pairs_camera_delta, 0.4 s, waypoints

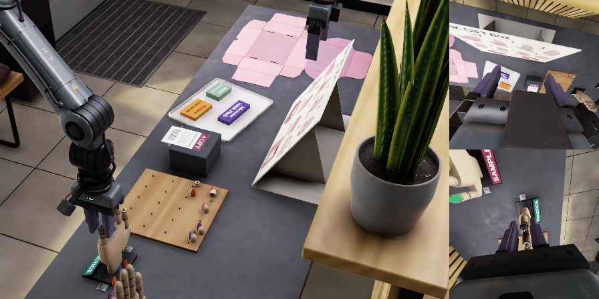R -262 167 1353, -3 77 63, -94 -24 25, 27. L 229 -260 1575, -3 77 63, -35 58 -73, 94. Base. Camera 1163, 3 -77 -63

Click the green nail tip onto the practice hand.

R: position x=+1 y=-55 z=-20 rotation rx=+0.3 ry=+13.9 rz=+10.9 | L: position x=+0 y=+0 z=+0 | base forward=+0 left=+0 turn_left=+0.0
